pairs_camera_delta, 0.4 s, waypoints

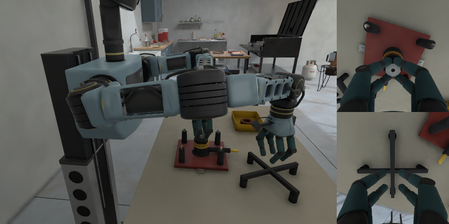R 323 131 664, 2 93 38, -30 -36 89, 24, tips 19 -20 131, 19 20 131, -19 20 131, -19 -19 131. L 124 84 805, 2 92 38, -12 -38 92, 1, tips 19 8 129, 19 -9 129, -19 -8 129, -19 10 129. Base. Camera 474, -2 -93 -38

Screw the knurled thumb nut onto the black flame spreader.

R: position x=+0 y=+0 z=+0 rotation rx=-0.1 ry=+0.0 rz=+0.0 grip=+1 thumb thumb_x=+0 thumb_y=+0 thumb_z=+0 index index_x=+0 index_y=+0 index_z=+0 middle middle_x=+0 middle_y=+0 middle_z=+0 ring ring_x=+0 ring_y=+0 ring_z=+0 | L: position x=+0 y=+0 z=+1 rotation rx=-0.2 ry=-10.7 rz=-4.3 grip=+24 thumb thumb_x=-1 thumb_y=+13 thumb_z=+2 index index_x=+0 index_y=-12 index_z=+2 middle middle_x=+0 middle_y=-12 middle_z=+2 ring ring_x=+0 ring_y=+11 ring_z=+2 | base forward=+0 left=+0 turn_left=+0.0
